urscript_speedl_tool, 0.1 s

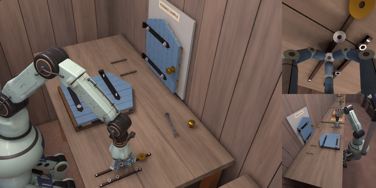R -70 1052 751, 0 100 0, 44 0 -90, 17, tips 0 -16 132, 14 8 132, -14 8 132. Base. Camera 1070, 1 65 76, 100 -2 0

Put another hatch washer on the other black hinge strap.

speedl(in_tool([0.024, -0.083, -0.116, 0.00, 0.00, -0.13]), a=5)
rq_move(252)
set_thumb([0.000, 0.000, 0.000])
set_index([0.000, 0.000, 0.000])
set_middle([0.000, 0.000, 0.000])
set_base([0.000, 0.000, 0.00])
